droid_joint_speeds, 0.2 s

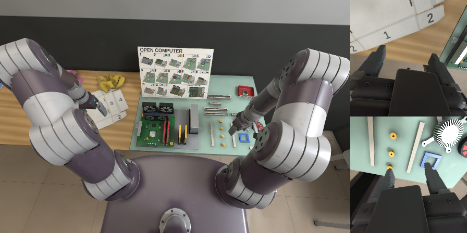R joints 22 16 44 106 2 15 -49, 336 -298 96, -1 1 -100, 41 -91 -2, 66. L joints 38 23 30 94 0 32 -38, 369 425 152, 1 0 -100, 0 -100 0, 94. Torso joints 805. Base. Camera 8 4 807, 48 2 -88, 5 -100 0

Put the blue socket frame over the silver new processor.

[0.58, 0.39, -0.08, -0.41, -0.02, 0.10, 0.69, 0.30, 0.00, 0.00, 0.00, 0.00, 0.00, 0.00, 0.00, 0.00, 0.000, 0.000, 0.000, 0.00]
